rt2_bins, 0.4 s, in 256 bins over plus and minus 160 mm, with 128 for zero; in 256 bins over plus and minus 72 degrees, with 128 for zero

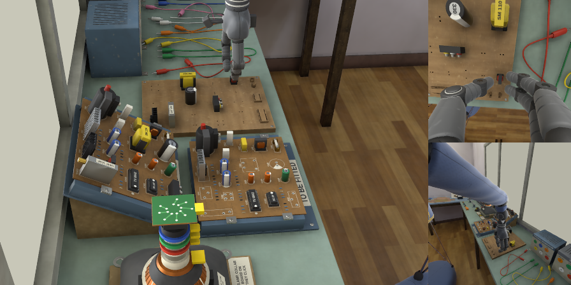R 752 -296 820, -1 0 -100, 28 -96 -1, 23, tips 0 -23 176, 15 22 178, -15 22 178. Base. Camera 623 947 1591, 11 -76 -64, -99 -16 3

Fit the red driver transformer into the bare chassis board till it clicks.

0 126 128 118 128 128 128 226 128 130 127 128 126 128 128 126 128 128 128 128
